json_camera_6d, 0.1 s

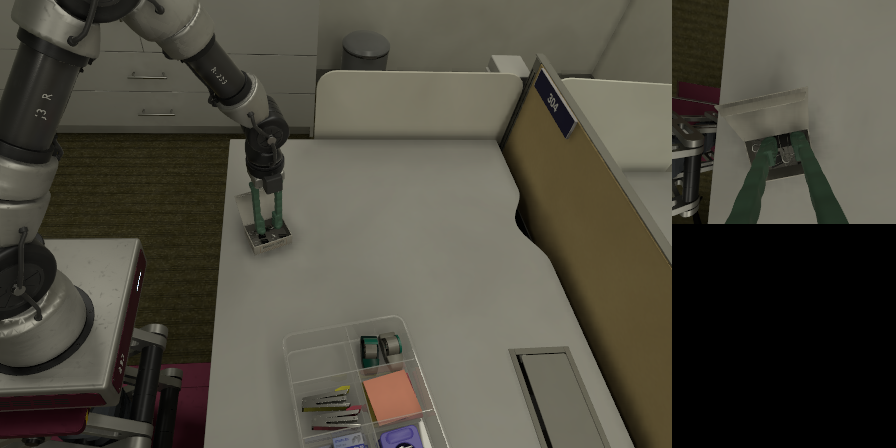R -140 -1 1019, -7 65 76, 89 -30 34, 18. Camera 812, 7 -65 -76
{"arm": {"position": [-0.140, -0.001, 1.019], "rotation": [-0.447, -0.702, 0.554, 0.892, -0.302, 0.337], "gripper": 0.018}}

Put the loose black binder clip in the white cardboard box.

{"arm": {"position": [-0.140, 0.000, 1.019], "rotation": [-0.447, -0.703, 0.554, 0.892, -0.302, 0.336], "gripper": 0.012}}
